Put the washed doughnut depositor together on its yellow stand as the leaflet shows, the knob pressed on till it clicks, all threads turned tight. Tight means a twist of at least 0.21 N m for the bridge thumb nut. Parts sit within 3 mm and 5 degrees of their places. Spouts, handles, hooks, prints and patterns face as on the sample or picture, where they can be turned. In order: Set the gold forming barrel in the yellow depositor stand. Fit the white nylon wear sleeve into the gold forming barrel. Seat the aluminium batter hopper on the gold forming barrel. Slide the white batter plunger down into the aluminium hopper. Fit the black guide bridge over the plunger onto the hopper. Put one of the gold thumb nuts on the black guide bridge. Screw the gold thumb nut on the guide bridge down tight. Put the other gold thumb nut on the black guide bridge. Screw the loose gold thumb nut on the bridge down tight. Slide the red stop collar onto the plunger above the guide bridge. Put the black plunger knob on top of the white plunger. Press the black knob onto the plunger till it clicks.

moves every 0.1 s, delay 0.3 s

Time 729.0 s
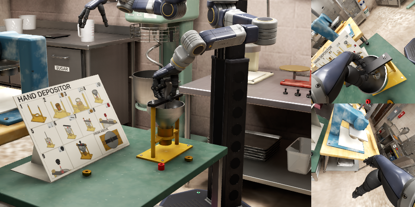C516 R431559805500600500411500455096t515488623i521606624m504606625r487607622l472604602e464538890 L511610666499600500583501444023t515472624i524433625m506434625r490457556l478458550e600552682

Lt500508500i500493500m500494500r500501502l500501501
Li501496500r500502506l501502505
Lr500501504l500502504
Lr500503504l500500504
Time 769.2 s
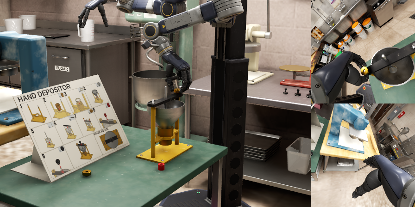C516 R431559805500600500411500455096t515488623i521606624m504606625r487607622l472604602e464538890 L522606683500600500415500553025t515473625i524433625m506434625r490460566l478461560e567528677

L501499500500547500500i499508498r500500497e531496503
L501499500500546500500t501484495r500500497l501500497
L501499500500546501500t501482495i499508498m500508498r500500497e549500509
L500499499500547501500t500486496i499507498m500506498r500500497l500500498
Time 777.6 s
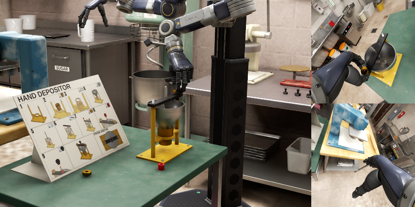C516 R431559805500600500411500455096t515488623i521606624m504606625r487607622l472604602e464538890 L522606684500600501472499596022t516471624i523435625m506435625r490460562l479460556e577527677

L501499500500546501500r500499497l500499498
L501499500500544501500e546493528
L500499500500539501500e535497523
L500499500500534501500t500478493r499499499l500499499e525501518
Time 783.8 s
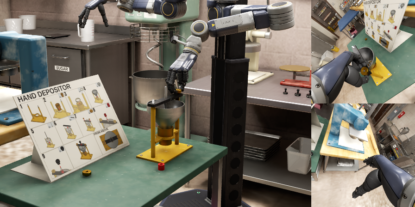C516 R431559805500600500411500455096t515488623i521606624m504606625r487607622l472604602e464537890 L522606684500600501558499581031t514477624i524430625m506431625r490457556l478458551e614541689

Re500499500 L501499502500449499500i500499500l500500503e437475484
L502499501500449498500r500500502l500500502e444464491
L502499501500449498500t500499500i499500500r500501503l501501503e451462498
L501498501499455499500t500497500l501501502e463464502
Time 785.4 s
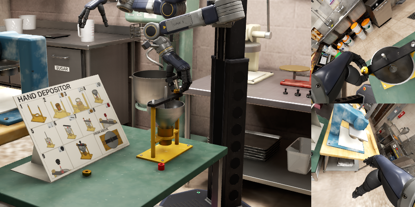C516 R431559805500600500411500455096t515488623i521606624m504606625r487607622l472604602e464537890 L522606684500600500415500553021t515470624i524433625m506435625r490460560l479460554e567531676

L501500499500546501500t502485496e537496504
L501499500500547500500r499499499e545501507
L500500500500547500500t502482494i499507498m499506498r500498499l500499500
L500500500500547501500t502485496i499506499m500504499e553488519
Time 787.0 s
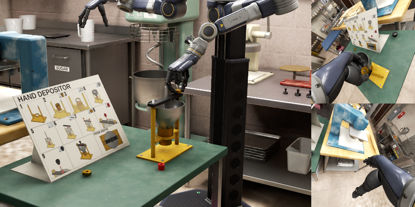C516 R431559805500600500411500455096t515488623i521606624m504606625r487607622l472604602e464537890 L523606683500600501592500540022t515471624i524434625m506435624r490457556l478458551e619525695

L500499501500498500500t500501500i500499500m500499500
L500499502500494500500t500502500i500498500m500498500
L500500502500490499500t500502500i500497500m500497500
L500501502500481499500t500502500i500496500m500496500
L501500502500469500500i500498500
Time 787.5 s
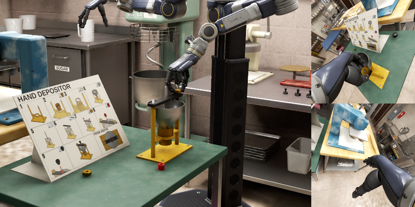C516 R431559805500600500411500455096t515488623i521606624m504606625r487607622l472604602e464537890 L522606683500600501591500542024t515473624i523433625m506435625r490457556l478458551e619525695

L501499500500460500500m500499500e480531480
L500499499499454500500t500502500r500502502l500501502
L500499500499451500500m500499500r500503504l501502503e447525467
L500500501500449499500r500502507l501502505
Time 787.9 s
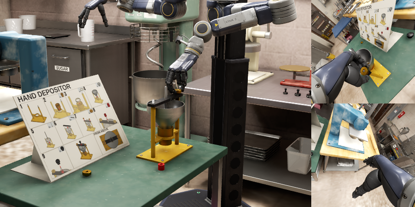C516 R431559805500600500411500455096t515488623i521606624m504606625r487607622l472604602e464537890 L522606684500600501564499577030t515475624i523430625m506431625r490457556l478458551e616536690

L501500501500448499500l500501504e434517476
L502500502500449498500i500499500r500501503e437494481
Re500501501 L502500502500449498500r500500502l500500502e440472488
L501499501500449499500r500500502e447463495
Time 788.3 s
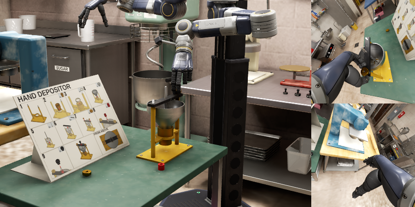C516 R431559805500600500411500455096t515488623i521606624m504606625r487607622l472604602e464537890 L522606683498600501495499600032t515477624i523430625m506430625r490459562l478460556e592547679

L501498501500451499500t500498500i500503500m500502500r500500503l501501503e456462501
L501498501500460499500t501489498i500504499m500504499r500500501l501500501e470470503
L501498501500471499500t500496500i500502500m500503500r500500501l501500501e479480504
Lt500497501i500503501m500503501
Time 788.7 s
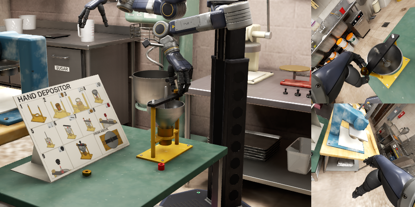C516 R431559805500600500411500455096t515488623i521606624m504606625r487607622l472604602e464537890 L522607683499600500428499569032t515477624i523430625m506430625r490460565l478461558e571533676

L501500500500499500500t500499500i500499501m500499501
L501500500500507501500t502479493i499508498m500508497r500500498l500500499
L501500500500515500500t505463483i498517494m499517492r500500497l500500497e505502499
L502499500500530500500t506457476i497522491m499522489r500500497e513503499
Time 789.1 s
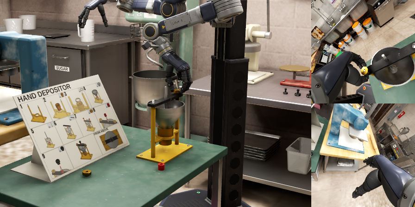C516 R431559805500600500411500455096t515488623i521606624m504606625r487607622l472604602e464537890 L522606683500600500413500549025t515473625i524432626m506433625r490460566l479461559e566528677

L502499500500544500500r500500497l501500497e525500499
L502499499500550500500t504457476i497523491m500523489r500500497e533498501
L502499499500548500500t503458477r500500497l501499498
L501499499499537500500t502459478i498521492m498521490r500500497l500500498
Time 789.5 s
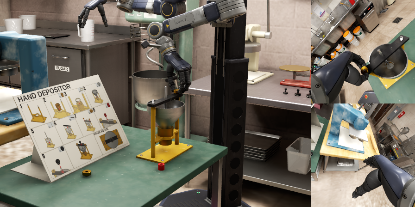C516 R430559805500600500411500455096t515488623i521606624m504606625r487607622l472604602e464537890 L522607684500600500434500575020t517469623i523434625m506434624r490460563l479461557e569528677

L500499500499525500500t501463482i499517495m495518493l500500498e527500503
L500499500500520500500t499468486i499514496m495515494r500499497l500500498e525507504
L500499499500519501500t497473489i499512497m498512496l500499498
L501499499500520501500t496477491i499509497m499510496
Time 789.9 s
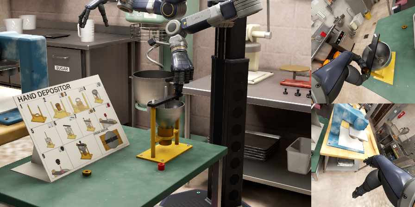C516 R431559805500600500411500455096t515488623i521606624m504606625r487607622l472604602e464537890 L522606684500600500489500599020t519470624i523435624m509435624r490460559l479460554e582526678

L501499499500520500500t494480493i499508498m500508497r499499499l500499499
L500499499499519500500t493482494i499507498m500507498l500499499
L500499499500519501500t493481493i499508498m500507497r500499499e520491511
L501499500500520501500t493477491i499509497m501508496r500498499
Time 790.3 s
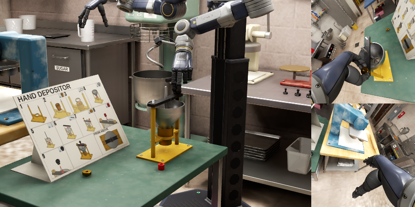C516 R431559805500600500411500455096t515488623i521606624m504606625r487607622l472604602e464537890 L522606684500600501521499598020t520470624i524434625m505436624r490459557l479459551e596526681

L501499500500520500500t493474490i499511497m501510496e523497512
L501499499500520500500t492472488i499512496m501511495
L500499499500518501500t492469486i499514495m500513494e520502511
L500499500500511501500t491469486
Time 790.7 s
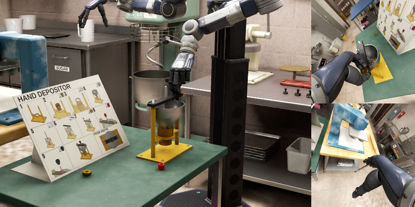C516 R431559805500600500411500455096t515488623i521606624m504606625r487607622l472604602e464537890 L522606684500600500545500589020t521470624i523434625m505436624r490457556l478459551e602524685

Lt489469486m500512495
Lt489470487i498512496
hold
L501499499500502500500t488471487
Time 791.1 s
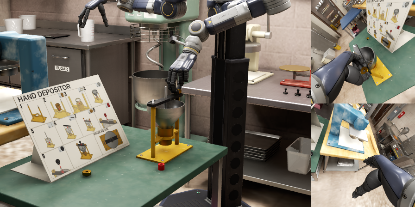C516 R431559805500600500411500455096t515488623i521606624m504606625r487607622l472604602e464537890 L522606684500600501562500579018t522469623i525436624m505436624r490457556l478459551e610524689

L500499499500507500500t487473488i498510497
L500499499500511500500t485474488i498509497m502511495e509500506
L501499499500513500500t485475489
L501499499500514501500t485476490i498508498m502511496e509499508
L500499499500514501500e508497507
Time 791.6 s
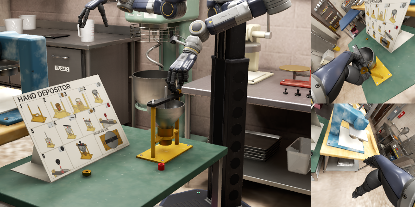C516 R431559805500600500411500455096t515488623i521606624m504606625r487607622l472604602e464537890 L522606684500600501566499575018t522468624i525436624m504436624r490457556l478459551e612524690

L500499499500514500500t485474489e506498506
L499500500500514500500t491475490m501510496e505501504
L498500501500514500500t494477491i498509497m501509496e505503503
L498500501501514500500t494478492m501508497e506504503
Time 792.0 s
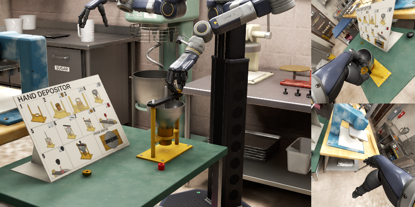C516 R431559805500600500411500455096t515488623i521606624m504606625r487607622l472604602e464537890 L523606683500600500579500561020t514470624i525434625m505436624r490457556l478459551e616523693

L498499503501513501500t503489496i499506498m501504498e505504503
L498499504501508501500t505499500i500501500m500499500
Lt507507503i500498501m499496501
Lt507508503i500496501m499495501
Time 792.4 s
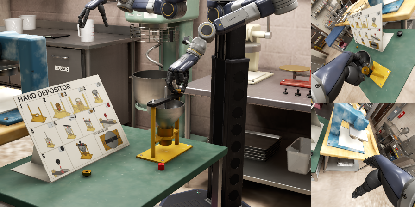C516 R431559805500600500411500455096t515488623i521606624m504606625r487607622l472604602e464537890 L523607682501600500590499544013t503464621i525435625m506439623r490457556l478459551e619525695

Lt507508502i500496500m500495501
Lt506507501i500495500m500495500
L500499502500500500500t506507501i499497500m501495501r500501502l501502503
L501500501t507506501i499499500r500502506l500502505
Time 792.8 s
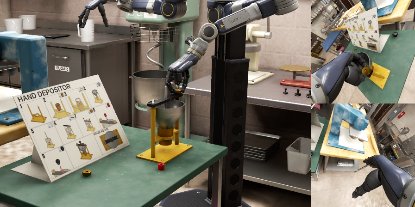C516 R431559805500600500411500455096t515488623i521606624m504606625r487607622l472604602e464537890 L522606682500600500592500540020t504469622i525433625m505436624r490457556l478459551e619525695

Lt505503501r500501504l500501504
Lt502500500m500499500r500501506l500501505
Lm500499500r500501505
L501499501t500499500r500502503l501500503
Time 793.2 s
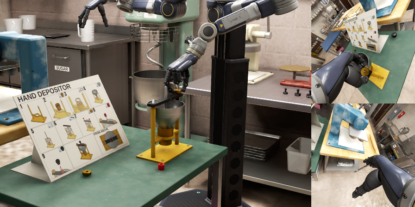C516 R431559805500600500411500455096t515488623i521606624m504606625r487607622l472604602e464537890 L522606683500600500592500540034t513478624i524429625m506430625r490458559l479460553e619525695

Lr500500502
L501497501r500500501l500500501
L501491501l500500501e501497502
L501484500e503500504
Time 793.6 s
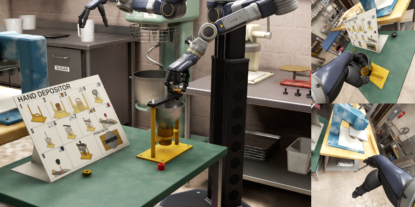C516 R431559805500600500411500455096t515488623i521606624m504606625r487607622l472604602e464537890 L522606683500600500592500540035t515478624i524429625m506429625r490460565l479461558e619525695

L500477500e507501506
L500474501e507503506
L501475502e507507505
L501480502e506509503
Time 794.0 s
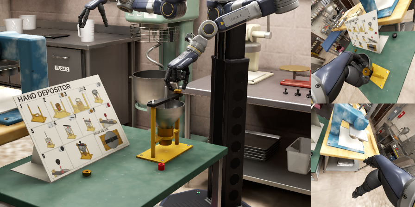C516 R431559805500600500411500455096t515488623i521606624m504606625r487607622l472604602e464537890 L522602683500600500592500540034t515478624i524429625m506429625r490460566l479461560e621524697

L501489501e503506501
L501496500
hold
hold
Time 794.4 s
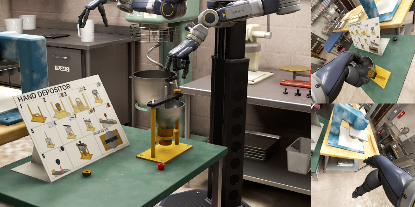C516 R431559805500600500411500455096t515488623i521606624m504606625r487607622l472604602e464537890 L522593684500600500592500540034t515478624i524429625m506429625r490460566l479461560e623526699

hold
hold
Le499507498
Le501519497
Le502525497
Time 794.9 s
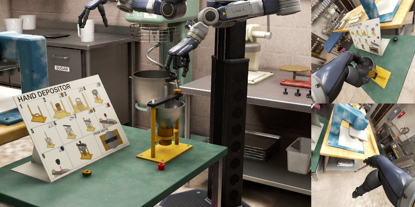C516 R431559805500600500411500455096t515488623i521606624m504606625r487607622l472604602e464537890 L522592683500600500592500540034t515478624i524429625m506429625r490460566l479461560e624527699

Le502520498
hold
hold
hold
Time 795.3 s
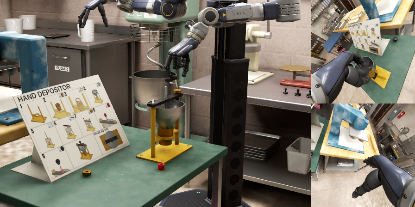C516 R431559805500600500411500455096t515488623i521606624m504606625r487607622l472604602e464537890 L522592683500600500592500540034t515478624i524429625m506429625r490460566l479461560e625535698

B502502495
B509506481
B518512463
B526517449
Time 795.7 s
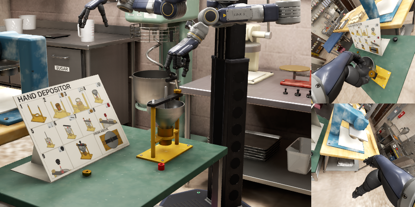C516 R431559805500600500411500455096t515488623i521606624m504606625r487607622l472604602e464537890 L522592683500600500592500540034t515478624i524429625m506429625r490460566l479461560e625536698

B528518445
B525517450
B518512463
L504497504 B509506482
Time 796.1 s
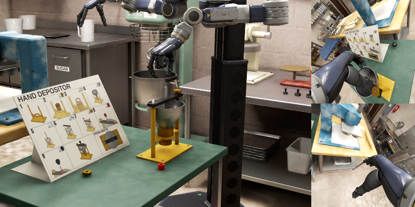C516 R427559813500600500406500466096t515488623i521606624m504606625r487607622l472604602e469537892 L503592681500600500596500529034t515478624i524429625m506429625r490460566l479461560e610536686

hold
hold
hold
hold
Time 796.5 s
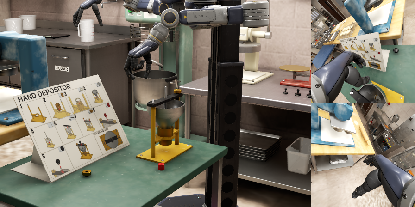C516 R423559818500600500403500475096t515488623i521606624m504606625r487607622l472604602e474537894 L487592679501600500598499520034t515478624i524429625m506429625r490460566l479461560e591535673

hold
hold
hold
hold
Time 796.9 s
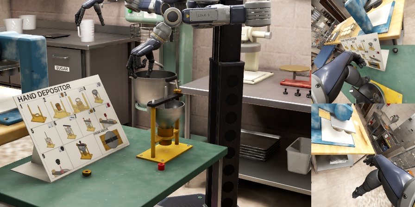C516 R424559819500600500403500475096t515488623i521606624m504606625r487607622l472604602e474537894 L488592680500600500598500520034t515478624i524429625m506429625r490460566l479461560e591536674

hold
L497504494500498500500t500502500i499497500m500497500
L490510485500495500500t500505500i499495500m500495500
L484516474500491500500
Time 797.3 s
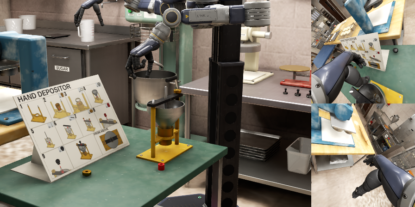C516 R424559818500600500403500475096t515488623i521606624m504606625r487607622l472604602e474537894 L488592680500600500598500520034t515478624i524429625m506429625r490460566l479461560e591536673

L480521467500488500500
L477524463500487500500
L476524461499486501500e471513486
L476524460499486501500
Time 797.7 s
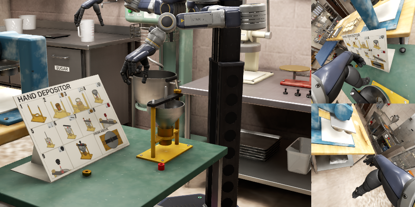C516 R424559818500600500403500475096t515488623i521606624m504606625r487607622l472604602e474537894 L483597672500600501596499529043t515482624i523424625m506424625r490460566l479461560e587538670

L477525460499486500500
L476525460499486500500
L476525460499486500500
L476525461499485501500e464515495
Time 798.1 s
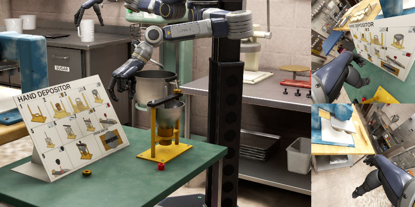C516 R424559818500600500403500475096t515488623i521606624m504606625r487607622l472604602e474537894 L470610653500600501586499550044t515483624i523424625m506424625r490460566l479461560e571546664

L477524462499484501500
L479522465499483501500
L481521469500482500500
L483518472499484500500
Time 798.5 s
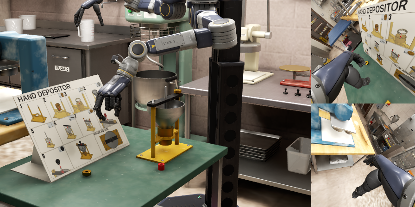C516 R424559818500600500403500475096t515488623i521606624m504606625r487607622l472604602e474537894 L460621635500600500573499568044t515483624i523424625m506424625r490460566l479461560e556553662

L484517474499487501500
L484520473499492501500
L483523472
L487521479500499500500
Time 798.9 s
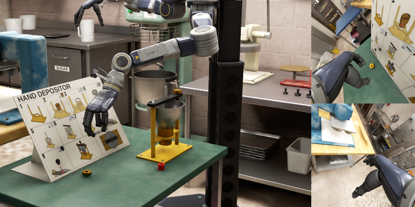C516 R424559818500600500403500475096t515488623i521606624m504606625r487607622l472604602e474537894 L451630623500600501556499583044t515483624i523424625m506424625r490460566l479461560e541559663

L492516487500499500500
L497507494499499501500
hold
hold
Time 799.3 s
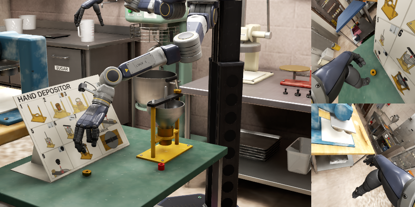C516 R424559818500600500403500475096t515488623i521606624m504606625r487607622l472604602e474537894 L446639614501600501553499585044t515483624i523424625m506424625r490460566l479461560e530564666

hold
Le496496499
hold
L500499501e495493499
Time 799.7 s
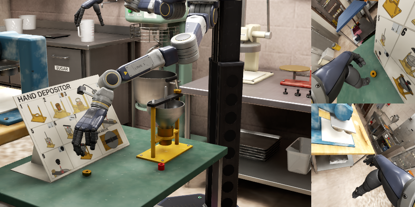C516 R424559818500600500403500475096t515488623i521606624m504606625r487607622l472604602e474537894 L445640613500600500552500585044t515483624i523424625m506424625r490460566l479461560e528565668

hold
hold
hold
L501506501
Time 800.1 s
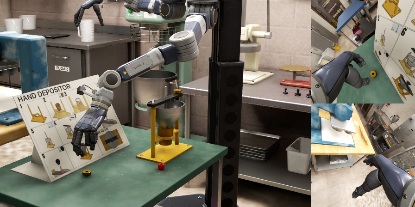C516 R424559818500600500403500475096t515488623i521606624m504606625r487607622l472604602e474537894 L445640613500600500552500585044t515483624i523424625m506424625r490460566l479461560e527563667

L501513501
L501520501
L501524501
L501521501
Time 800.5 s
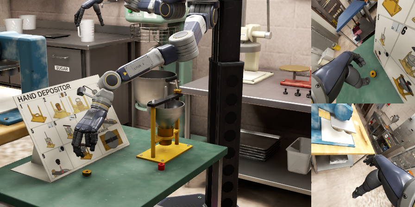C516 R424559818500600500403500475096t515488623i521606624m504606625r487607622l472604602e474537894 L445642613500600500552500585044t515483624i523424625m506424625r490460566l479461560e527563667

L501515501
L501507501
hold
hold
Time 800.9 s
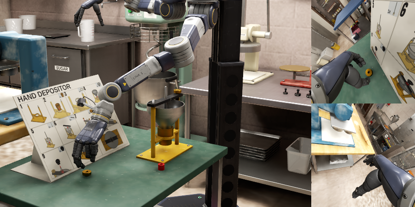C516 R424559818500600500403500475096t515488623i521606624m504606625r487607622l472604602e474537894 L445651613500600500552500585044t515483624i523424625m506424625r490460566l479461560e523569670

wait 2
L501503500
L501507499
L501510500
L501511501
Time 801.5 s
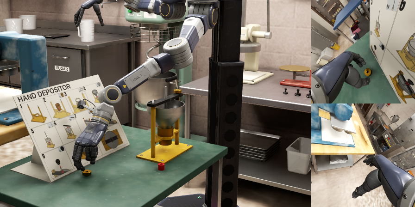C516 R424559818500600500403500475096t515488623i521606624m504606625r487607622l472604602e474537894 L445652613500600500552500585044t515483624i523424625m506424625r490460566l479461560e522570671

L501509501
L501506501
hold
hold
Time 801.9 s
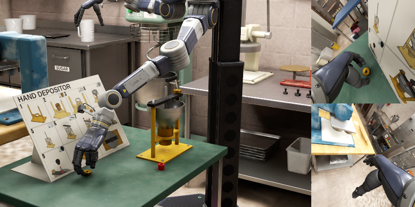C516 R424559818500600500403500475096t515488623i521606624m504606625r487607622l472604602e474537894 L445657612500600500552500585044t515483624i523424625m506424625r490460566l479461560e519574675

hold
Lt500490500i500508500m500508500
Lt500487500i500512500m500512500
Lt500492500i500511500m500511500
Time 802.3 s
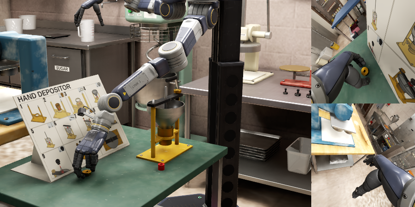C516 R424559818500600500403500475096t515488623i521606624m504606625r487607622l472604602e474537894 L445659612500600500552500585044t515483624i523424625m506424625r490460566l479461560e518574675

Lt500496499i500501500m500501499
Lt501493498i500500499m500500499r500500497l500500498
Lt501489497i500501499m500501499l501500497
Lt501491498i499504499m500503499r500500497
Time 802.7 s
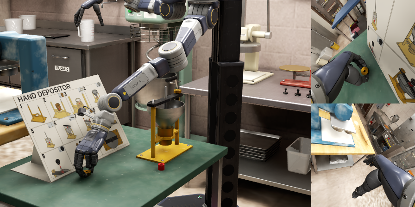C516 R424559818500600500403500475096t515488623i521606624m504606625r487607622l472604602e474537894 L445659612500600500552500585025t515474625i523434626m506434626r490460566l479461560e518574675

Lt500492498i499506499m500506498r500500497l501499497
Lr500500497
Lt500492498r500500497l500500498
Lt500491498r500500497l500500498
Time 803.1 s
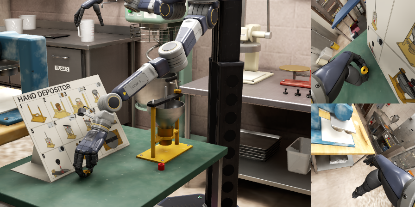C516 R424559818500600500403500475096t515488623i521606624m504606625r487607622l472604602e474537894 L445659612500600500552500585023t516470624i523432625m506432625r490460563l479461557e518574675

L501496502l500500498
L501491502
L501485501r500499498l500499498
L502481501500499500500
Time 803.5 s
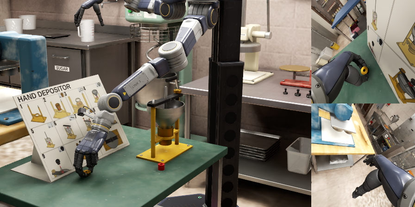C516 R424559818500600500403500475096t515488623i521606624m504606625r487607622l472604602e474537894 L445659612500600500552500585023t515471624i523433625m506433625r490460559l479460554e518574675

L504473502500497500500e513481487
L507463505500495500500r499499499l500499499e519475483
L512456508500494500500e526472482
L517454512500494500500e530472484
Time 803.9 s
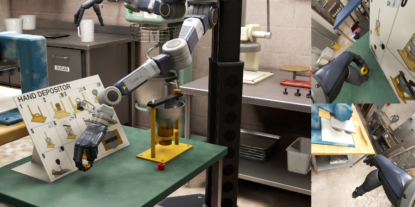C516 R424559818500600500403500475096t515488623i521606624m504606625r487607622l472604602e474537894 L445652612500600500551500586023t515471624i523433625m506433625r490459557l479459552e521571672

L520460514500494500500t501491498r500498499e529475488
L519468514500493500500e521480492
L516477512501490500500e514485496
L514482510501486500500e506490498
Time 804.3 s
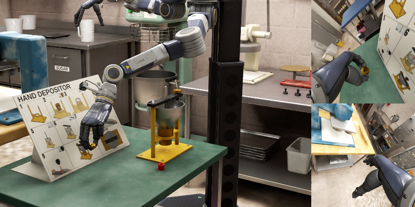C516 R424559818500600500403500475096t515488623i521606624m504606625r487607622l472604602e474537894 L451634616500600499544501590023t515471624i523433625m506433625r490458556l478458551e533559664

L513485509500484500500e499491498
L513486510500483499500
L515485511501482499500
L516484512501483500500
